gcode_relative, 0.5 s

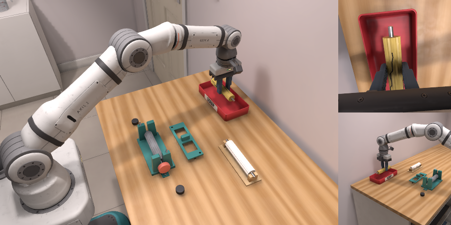R 767 117 76, 0 -1 -100, -100 1 0, 27. Base. Camera 258 -594 750, 26 69 -68, 91 -41 -7

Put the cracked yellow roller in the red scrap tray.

G91 G1 X4.9 Y1.5 Z-1.0 A0.0 B0.0 C0.0 S0.4
